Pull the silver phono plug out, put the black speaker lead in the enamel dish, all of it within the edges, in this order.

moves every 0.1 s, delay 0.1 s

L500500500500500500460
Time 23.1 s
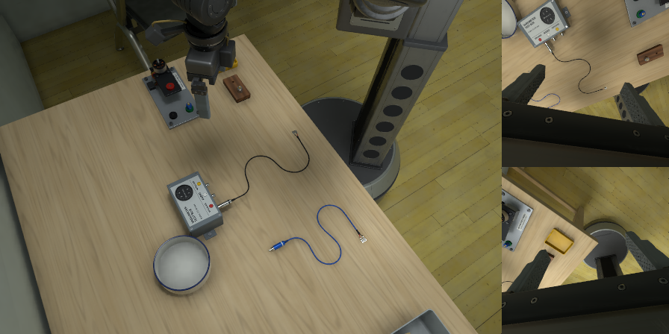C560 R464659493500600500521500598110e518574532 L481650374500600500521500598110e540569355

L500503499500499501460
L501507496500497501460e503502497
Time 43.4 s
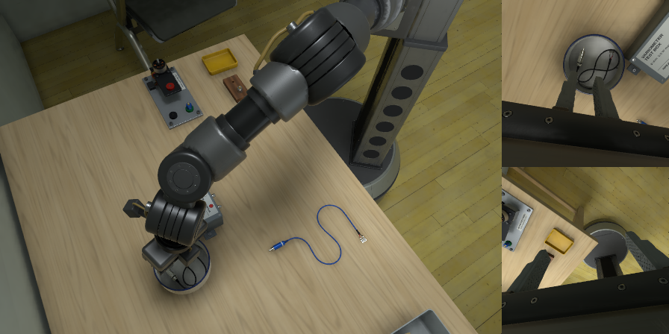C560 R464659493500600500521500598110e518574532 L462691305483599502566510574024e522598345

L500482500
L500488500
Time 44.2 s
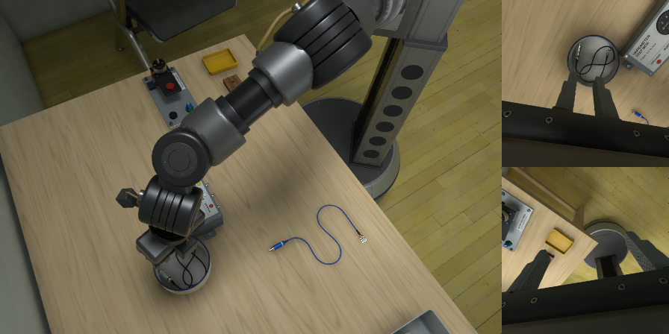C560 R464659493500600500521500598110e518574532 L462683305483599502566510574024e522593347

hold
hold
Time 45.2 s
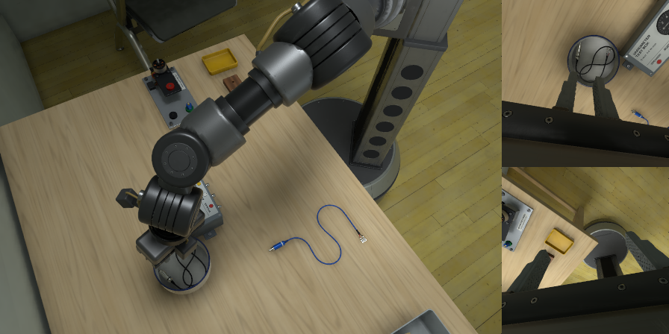C560 R464659493500600500521500598110e518574532 L462683305483599502566510574024e522593347

hold
hold
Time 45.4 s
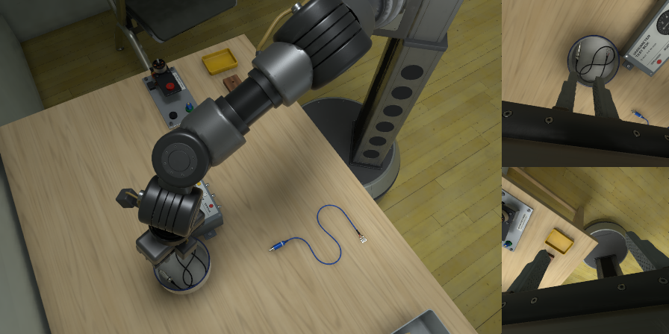C560 R464659493500600500521500598110e518574532 L462683305483599502566510574024e522593347

hold
hold
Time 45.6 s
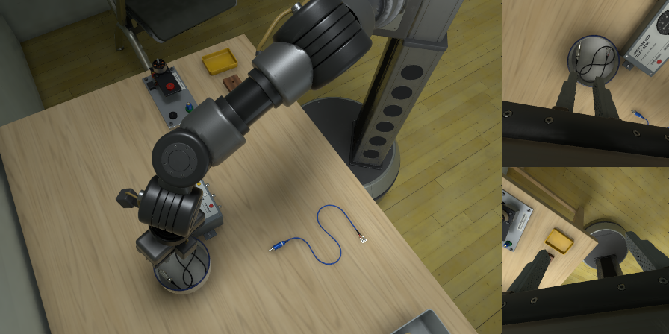C560 R464659493500600500521500598110e518574532 L462683305483599502566510574024e522593347

hold
hold
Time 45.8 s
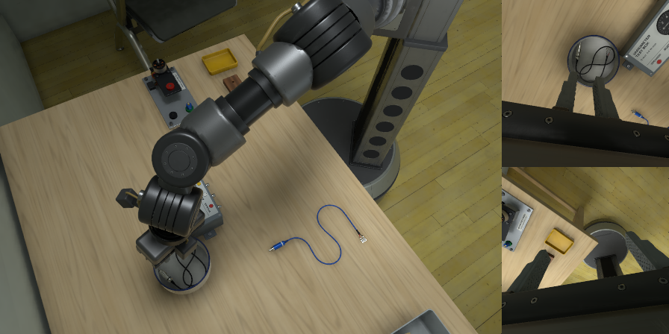C560 R464659493500600500521500598110e518574532 L462683305483599502566510574024e522593347

done
